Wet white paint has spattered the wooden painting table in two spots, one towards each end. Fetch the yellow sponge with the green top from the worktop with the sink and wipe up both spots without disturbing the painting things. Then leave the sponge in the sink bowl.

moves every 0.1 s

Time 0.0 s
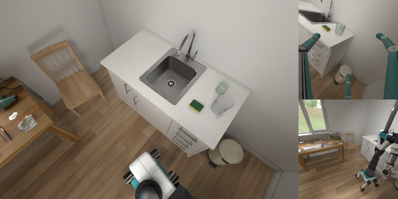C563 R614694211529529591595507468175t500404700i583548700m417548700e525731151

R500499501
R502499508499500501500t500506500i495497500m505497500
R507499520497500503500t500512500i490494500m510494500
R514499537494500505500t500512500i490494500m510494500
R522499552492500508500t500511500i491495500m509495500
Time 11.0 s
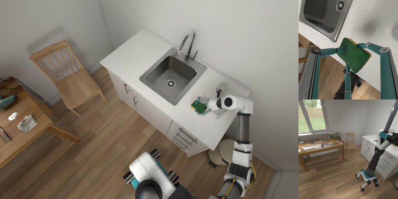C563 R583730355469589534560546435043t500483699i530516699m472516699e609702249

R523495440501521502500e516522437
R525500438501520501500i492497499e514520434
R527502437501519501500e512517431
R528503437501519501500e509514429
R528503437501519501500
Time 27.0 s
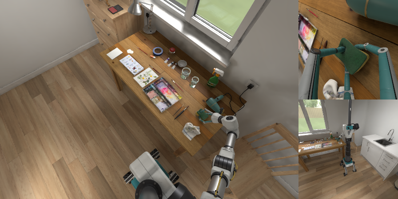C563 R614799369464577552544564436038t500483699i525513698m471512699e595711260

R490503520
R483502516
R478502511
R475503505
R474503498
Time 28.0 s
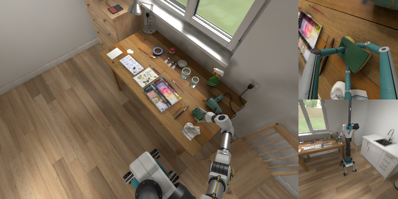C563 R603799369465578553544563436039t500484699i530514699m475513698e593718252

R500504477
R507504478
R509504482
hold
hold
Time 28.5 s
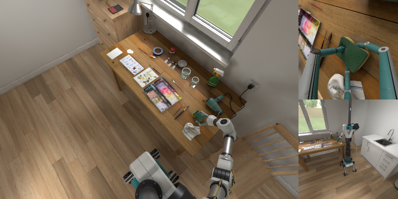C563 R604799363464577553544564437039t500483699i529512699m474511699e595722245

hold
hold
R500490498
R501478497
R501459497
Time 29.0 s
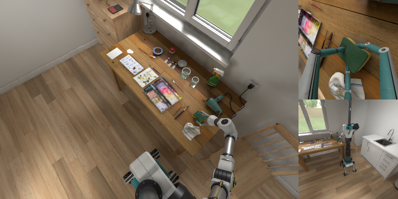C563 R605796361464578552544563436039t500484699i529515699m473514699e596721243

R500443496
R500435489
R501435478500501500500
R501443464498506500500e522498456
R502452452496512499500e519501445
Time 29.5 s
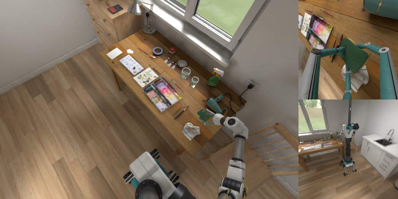C563 R606773354467578553542562434039t500485699i529516699m473514699e604719232

R502461443495515499500
R503467438496516499500
R503472435496515499500
R504473435496514499500
R504473435495514499500
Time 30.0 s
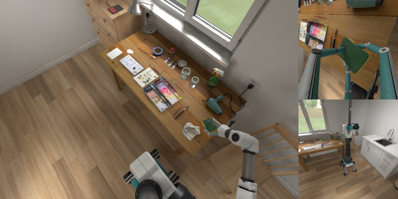C563 R608761330481582554528557423039t500485699i529516699m473514699e609718207

R504473435495514500500
R503474435495514500500
R504474436496514499500
R503476441496513499500e501480446
R502479449496511499500
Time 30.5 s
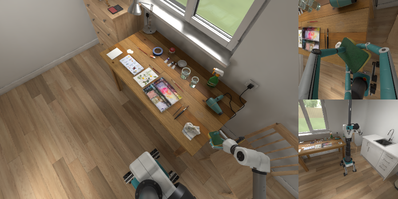C563 R611751305492585552513553416039t500485699i529516699m473514699e612711183

R501483461497508500500
R501488472497506500500
R500492484
hold
hold
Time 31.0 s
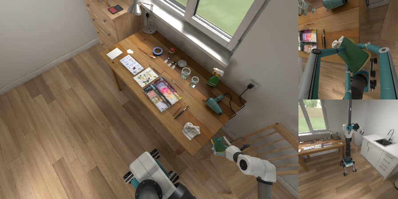C563 R612747296496586550507551414039t500485699i529516699m473514699e612707174

hold
hold
hold
hold
R498500501
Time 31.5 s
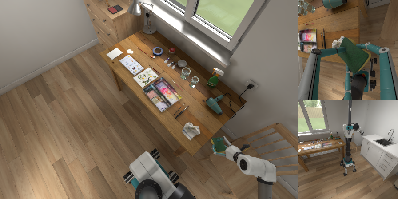C563 R612747296495586550507550414039t500485699i529516699m473514699e612707174

hold
hold
hold
hold
B500502500
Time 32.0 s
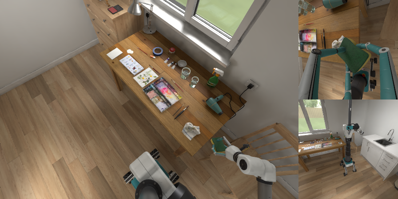C563 R612748296495586550507550414039t500485699i529516699m473514699e612707174

B500507500
B500512500
B500518500
B500523500
B500528500
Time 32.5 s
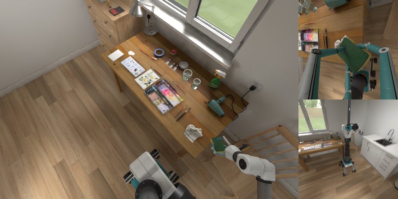C563 R610748298495586550507550414039t500485699i529516699m473514699e611707176

B500531500
B500536500
B500540500
B500545500
B500549500
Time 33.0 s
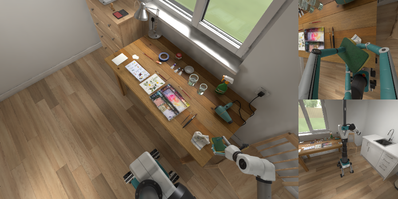C563 R611748298495586550507550414039t500485699i529516699m473514699e612707175

B500554500
B500557500
B500561500
B499564501
B499567501
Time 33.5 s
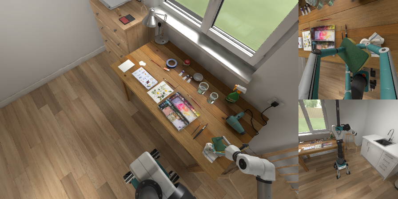C563 R611748298495586550507550414039t500485699i529516699m473514699e610707176

B500569500
B500572500
B500574500
B500575500
B500577500
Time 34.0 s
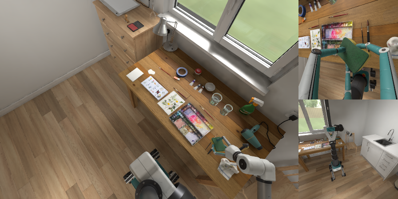C563 R611748297495586550507550414039t500485699i529516699m473514699e611707176

B500578500
B500579500
B500579500
B500580500
B500580500
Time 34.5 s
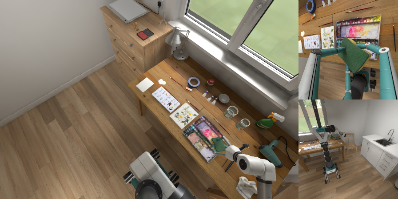C563 R611748297495586550507550414039t500485699i529516699m473514699e614707172

B500579500
B499578500
B500577500
B500575501
B500573501
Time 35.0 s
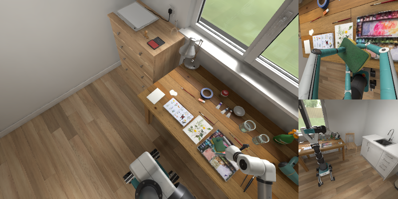C563 R612748296496586550507550414039t500485699i529516699m473514699e614707171

B499571500
B500569500
B500566500
B500563500
B500560500
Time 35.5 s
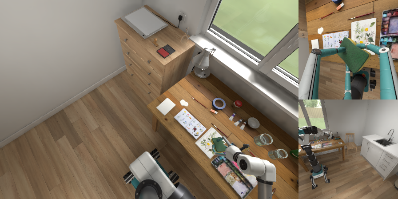C563 R612748296495586550507550414039t500485699i529516699m473514699e614707171

B500557500
B500553500
B500549500
B500544500
B500540500
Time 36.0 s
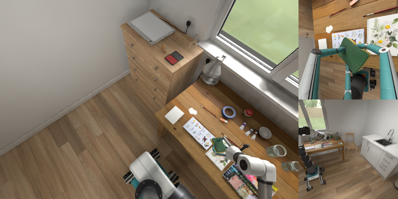C563 R612748295496586550507550414039t500485699i529516699m473514699e612707173

B500535500
B500531500
B500526500
B500521500
B500516500
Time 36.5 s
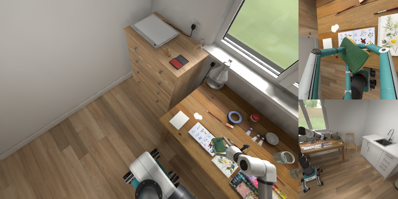C563 R613748295496586550507550414039t500485699i529516699m473514699e612707172

B500511500
B500506500
hold
hold
hold
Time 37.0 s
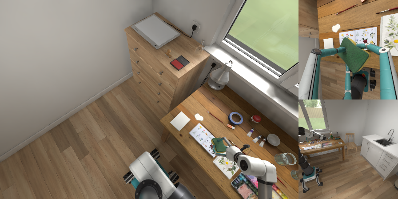C563 R613748295495586550507550414039t500485699i529516699m473514699e612707173

hold
hold
R497504512501497500500
R496510523501494500500
R495519540502490501500
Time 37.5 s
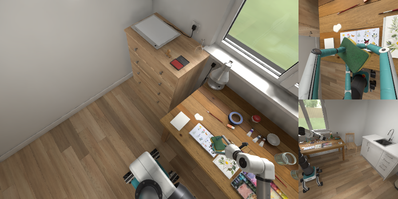C563 R611750300493586551510551415039t500485699i529516699m473514699e612708176

R493525553503486501500
R492529561504484501500
R492531564504483501500
R492531565504483501500
R492531566504483501500
